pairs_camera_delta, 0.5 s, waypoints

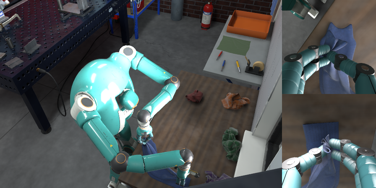R 217 457 1288, 5 72 70, -42 65 -64, 0, tips 0 -8 143, 12 8 145, -12 9 145. L 24 287 1476, 4 71 70, 98 -15 9, 0, tips 0 5 142, 12 -7 145, -12 -6 144. Base. Camera 2078, -4 -71 -70

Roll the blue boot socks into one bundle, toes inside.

R: position x=+17 y=+10 z=+23 rotation rx=-0.2 ry=+0.3 rz=+0.2 thumb thumb_x=+0 thumb_y=+17 thumb_z=-9 index index_x=+0 index_y=-15 index_z=-7 middle middle_x=+0 middle_y=-15 middle_z=-7 | L: position x=+15 y=+10 z=+24 rotation rx=+0.3 ry=+0.2 rz=-0.2 thumb thumb_x=+0 thumb_y=-15 thumb_z=-8 index index_x=+0 index_y=+15 index_z=-7 middle middle_x=+0 middle_y=+12 middle_z=-6 | base forward=+0 left=+1 turn_left=+0.0
